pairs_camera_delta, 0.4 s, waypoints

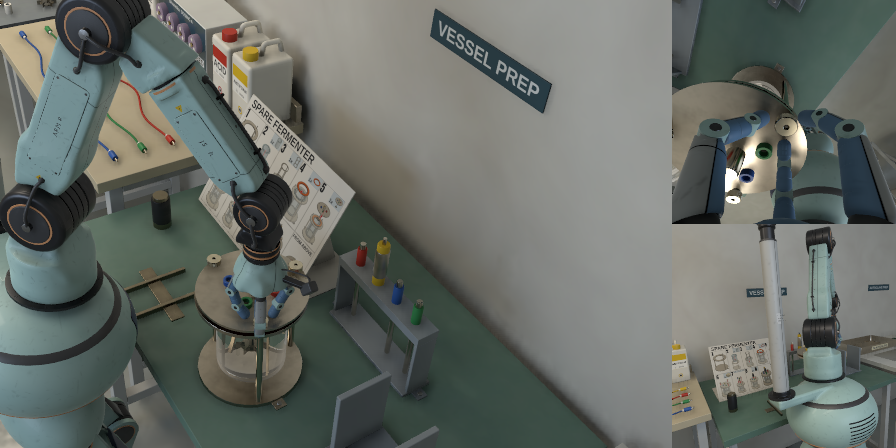R -133 161 1376, -9 76 64, -82 32 -48, 38, tips 0 -27 146, 23 13 147, -23 14 147. Base. Camera 2036, 8 -76 -65

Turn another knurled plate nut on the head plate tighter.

position x=+4 y=-30 z=-21 rotation rx=+1.3 ry=-13.5 rz=-11.6 grip=-12 thumb thumb_x=+0 thumb_y=+3 thumb_z=-1 index index_x=-5 index_y=-2 index_z=-2 middle middle_x=+4 middle_y=-2 middle_z=-1 | base forward=+0 left=+0 turn_left=+0.0
